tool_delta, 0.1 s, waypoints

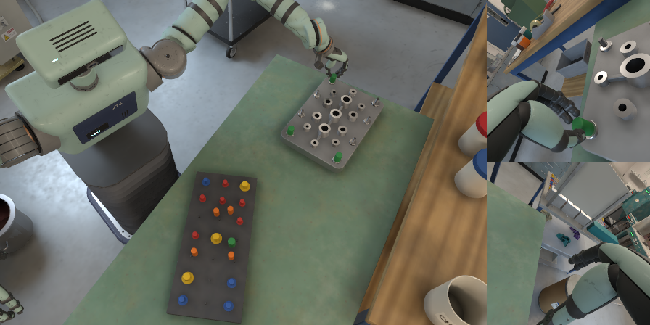R -373 573 115, 0 100 0, 51 0 -86, 81, tips 13 -10 103, 18 89 104, 3 90 105. L 311 835 844, 3 100 3, -97 4 -22, 16, tips 12 -25 104, 21 -54 106, 6 -54 105. Base. Camera 908, 1 86 51, 100 -1 0

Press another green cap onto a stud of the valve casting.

R500500500501500500500t500500500 L536534477500500500509t500504500i500494499m500495500 B500500499
